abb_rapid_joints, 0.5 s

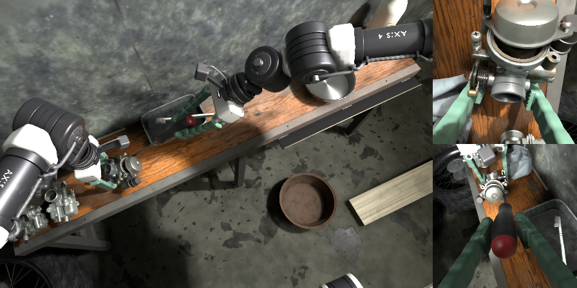R joints 148 22 -109 92 -21 12 -84, 738 84 170, 16 79 -60, 97 -23 -5, 26. L joints 150 27 -119 74 -71 15 -146, 761 315 30, 0 3 -100, -98 21 0, 42. Torso joints 41. Camera 421 102 805, 35 -11 -93, -42 -91 -5
T_ROB_R: MoveAbsJ [147.6,21.8,-108.6,92.3,-20.6,12.0,-84.5], vmax, fine, tool0;
T_ROB_R: g_MoveTo 25.8;
T_ROB_L: MoveAbsJ [149.6,27.1,-118.9,74.0,-71.5,15.2,-145.6], vmax, fine, tool0;
T_ROB_L: g_MoveTo 42.4;
Set_torso [41.3];

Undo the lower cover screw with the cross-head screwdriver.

T_ROB_R: MoveAbsJ [148.3,22.3,-107.9,92.8,-22.0,12.4,-80.4], vmax, fine, tool0;
T_ROB_R: g_MoveTo 0.3;
T_ROB_L: MoveAbsJ [149.5,27.0,-119.0,74.3,-71.3,14.9,-145.5], vmax, fine, tool0;
T_ROB_L: g_MoveTo 33.3;
Set_torso [39.7];
